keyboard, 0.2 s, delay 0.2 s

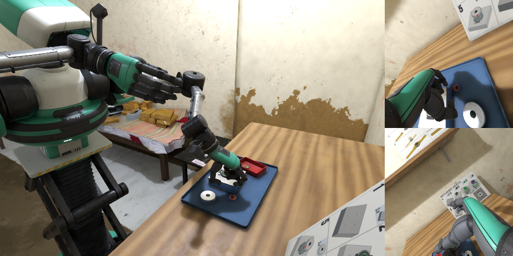R -57 103 541, 87 35 34, 34 6 -94, 96, tips 15 -12 123, 21 106 124, 4 106 125, -13 107 122, -28 104 102. L 98 464 608, 0 100 2, -98 -1 18, 22, tips 16 -21 107, 17 -72 108, 6 -44 74, -10 -40 66, -21 -39 59. Base. Camera 502, -1 39 92, 100 3 0

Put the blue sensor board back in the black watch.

L> d6 f10 s5 i2 e1 l1
